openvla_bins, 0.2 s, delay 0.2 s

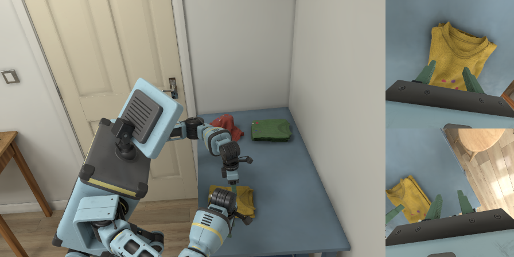R 145 389 1263, 19 70 69, -32 71 -63, 38. L 186 272 1487, 14 86 49, 0 50 -87, 65. Base. Camera 1157, -11 -81 -57

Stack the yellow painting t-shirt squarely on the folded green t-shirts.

128 128 128 128 128 128 88 138 115 143 123 133 127 110 128 128 128
